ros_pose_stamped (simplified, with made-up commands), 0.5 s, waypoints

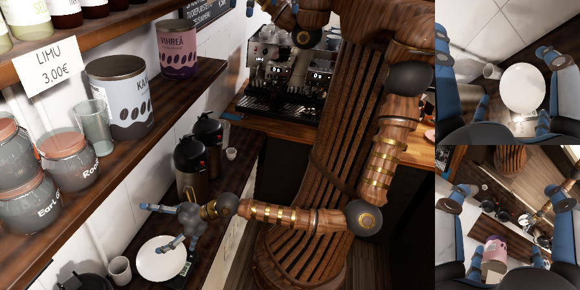R 388 -135 876, 0 2 -100, 79 61 1, 195, tips 0 -110 179, 109 0 179, 0 109 179, -109 0 179. L 849 70 176, 70 -40 -59, -50 -87 -1, 157, tips 0 92 183, 142 0 161, 0 -85 184, -139 0 163. Camera 949 747 1081, -33 -72 -61, -91 41 1
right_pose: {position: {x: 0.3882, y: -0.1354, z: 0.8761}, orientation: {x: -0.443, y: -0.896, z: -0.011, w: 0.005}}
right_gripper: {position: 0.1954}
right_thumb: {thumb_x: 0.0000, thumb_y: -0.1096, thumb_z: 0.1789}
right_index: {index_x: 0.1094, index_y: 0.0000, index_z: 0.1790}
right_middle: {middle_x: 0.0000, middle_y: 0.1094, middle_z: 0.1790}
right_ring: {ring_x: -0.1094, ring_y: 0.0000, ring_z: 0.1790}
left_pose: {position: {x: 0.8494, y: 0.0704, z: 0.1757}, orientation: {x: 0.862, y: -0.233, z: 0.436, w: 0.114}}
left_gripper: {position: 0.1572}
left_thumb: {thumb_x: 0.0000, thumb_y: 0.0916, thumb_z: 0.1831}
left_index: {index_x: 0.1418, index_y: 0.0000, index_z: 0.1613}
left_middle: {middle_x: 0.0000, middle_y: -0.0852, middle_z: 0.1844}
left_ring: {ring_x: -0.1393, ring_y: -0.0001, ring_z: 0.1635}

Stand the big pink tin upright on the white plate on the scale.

right_pose: {position: {x: 0.3873, y: -0.1349, z: 0.8763}, orientation: {x: -0.444, y: -0.896, z: -0.011, w: 0.004}}
left_pose: {position: {x: 0.7816, y: 0.0936, z: 0.3188}, orientation: {x: 0.910, y: -0.064, z: 0.292, w: 0.287}}
left_gripper: {position: 0.1901}
left_thumb: {thumb_x: 0.0000, thumb_y: 0.1051, thumb_z: 0.1790}
left_index: {index_x: 0.1458, index_y: 0.0000, index_z: 0.1578}
left_middle: {middle_x: 0.0000, middle_y: -0.1050, middle_z: 0.1792}
left_ring: {ring_x: -0.1456, ring_y: -0.0001, ring_z: 0.1576}
